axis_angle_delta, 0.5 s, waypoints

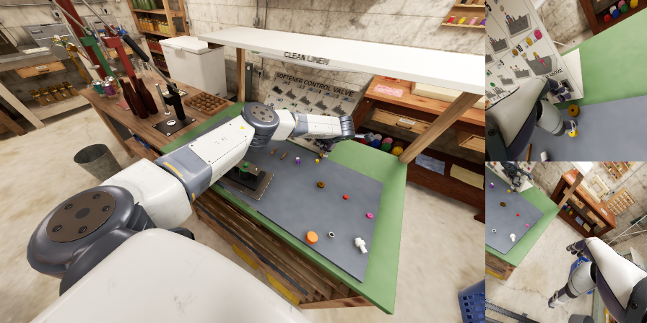R 290 -346 1195, 0 0 -100, 100 0 0, 96, tips 15 -12 123, 21 106 124, 4 106 125, -13 107 122, -28 104 102. L 770 75 889, 0 0 -100, -94 -34 0, 43, tips 15 -17 125, 24 -75 126, 6 -76 125, -10 -40 66, -21 -39 59. Base. Head 37 47. Camera 113 48 1403, 54 41 -73, 60 -80 0

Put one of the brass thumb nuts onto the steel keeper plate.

right position: 0.0 0.0 0.0
left position: 0.1 -0.1 -1.9; gripper: 2.7; thumb: 0.0 -0.8 -0.1; index: -0.1 0.6 0.0; middle: 0.0 0.6 -0.1; ring: 0.0 0.0 -0.1; little: 0.0 0.0 0.0
base: 0.0 0.0 0.0
head: -0.1 0.0
